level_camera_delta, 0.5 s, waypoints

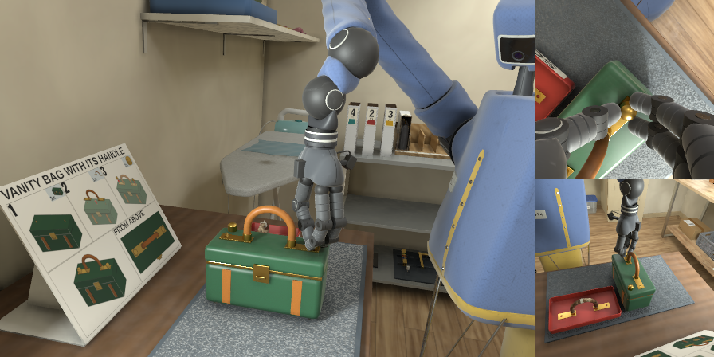R 104 334 791, 0 100 -1, 46 -1 -89, 8, tips 0 -16 176, 15 14 177, -15 15 178. Camera 496, 1 27 96, 100 -5 0

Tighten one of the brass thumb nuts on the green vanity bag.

R504499500501604499492t500509496i500495498m500491497
